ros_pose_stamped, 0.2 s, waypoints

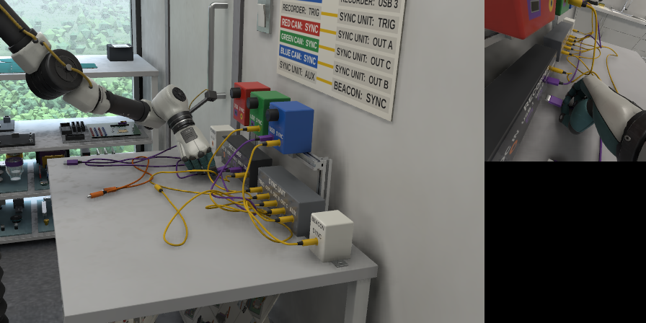R 371 -624 5, 23 -34 -91, -79 -61 4, 0, tips 17 38 106, 19 53 108, 6 45 64, -10 43 57, -22 41 52. Base. Camera -856 -1208 494, 88 36 -31, 39 -92 3
pose: {position: {x: 0.3707, y: -0.6238, z: 0.0053}, orientation: {x: 0.880, y: -0.426, z: 0.181, w: 0.108}}
gripper: {position: 0.0000}
thumb: {thumb_x: 0.0169, thumb_y: 0.0382, thumb_z: 0.1064}
index: {index_x: 0.0188, index_y: 0.0531, index_z: 0.1083}
middle: {middle_x: 0.0064, middle_y: 0.0448, middle_z: 0.0640}
ring: {ring_x: -0.0104, ring_y: 0.0427, ring_z: 0.0570}
little: {little_x: -0.0217, little_y: 0.0414, little_z: 0.0518}
base: {forward: 0.0000, left: 0.0000, turn_left: 0.000}

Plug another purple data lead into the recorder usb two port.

pose: {position: {x: 0.3705, y: -0.6241, z: 0.0054}, orientation: {x: 0.880, y: -0.426, z: 0.181, w: 0.110}}
thumb: {thumb_x: 0.0183, thumb_y: 0.0453, thumb_z: 0.1024}
index: {index_x: 0.0204, index_y: 0.0456, index_z: 0.1037}
middle: {middle_x: 0.0063, middle_y: 0.0452, middle_z: 0.0628}
ring: {ring_x: -0.0105, ring_y: 0.0433, ring_z: 0.0564}
little: {little_x: -0.0212, little_y: 0.0410, little_z: 0.0520}
